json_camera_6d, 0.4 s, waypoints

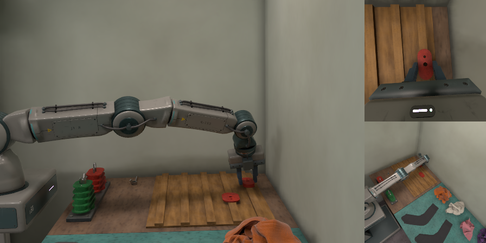R 217 192 1574, 14 82 56, 99 -15 -2, 38. Base. Camera 478, -3 -99 -16
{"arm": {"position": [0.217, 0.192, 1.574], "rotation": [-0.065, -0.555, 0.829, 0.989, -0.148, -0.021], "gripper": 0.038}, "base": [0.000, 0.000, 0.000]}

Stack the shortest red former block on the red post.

{"arm": {"position": [0.215, 0.181, 1.572], "rotation": [-0.065, -0.555, 0.829, 0.989, -0.147, -0.021], "gripper": 0.028}, "base": [0.000, 0.000, 0.000]}
